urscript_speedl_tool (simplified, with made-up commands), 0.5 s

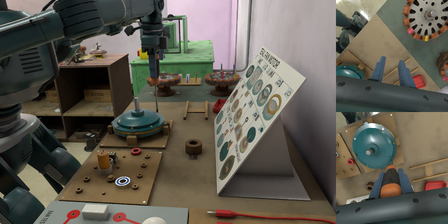R -53 197 868, -2 100 0, 19 0 98, 29. L -56 190 1108, 0 100 0, 89 0 45, 30. Base. Camera 386, -2 36 93, 100 5 0

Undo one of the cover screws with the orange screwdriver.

right: speedl(in_tool([-0.001, 0.001, -0.011, -0.01, 0.00, 0.91]), a=5)
right: rq_move(254)
left: speedl(in_tool([0.000, 0.000, 0.000, 0.00, 0.00, 0.00]), a=5)
left: rq_move(186)
set_base([0.000, 0.000, 0.000])
